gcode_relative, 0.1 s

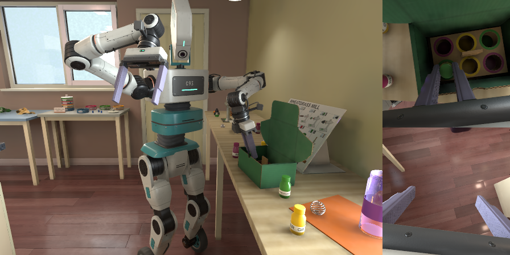R 425 -430 345, 25 -42 -87, -87 -50 0, 128. L 503 70 77, 16 30 -94, 88 -48 0, 26. Base. Camera 1063 -727 420, -76 61 -23, 63 78 0

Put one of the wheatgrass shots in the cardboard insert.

T2 G91 G1 X0.0 Y-0.2 Z-0.4 A0.0 B0.0 C0.0 S38.6
